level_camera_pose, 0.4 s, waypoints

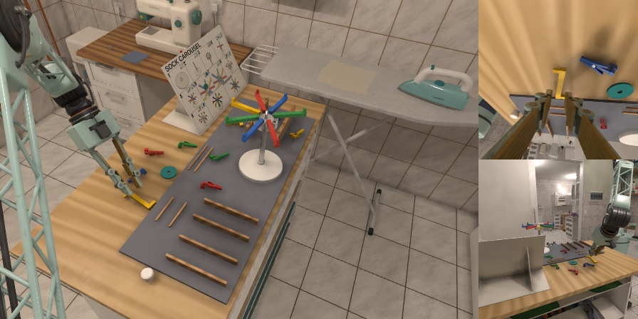R -318 817 673, 48 78 -40, 59 5 81, 29. Base. Camera 1726, 2 72 70, 100 -3 0
R421704418548578460559505581029 B500500500

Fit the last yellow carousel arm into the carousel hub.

R421708418562565455558500581029
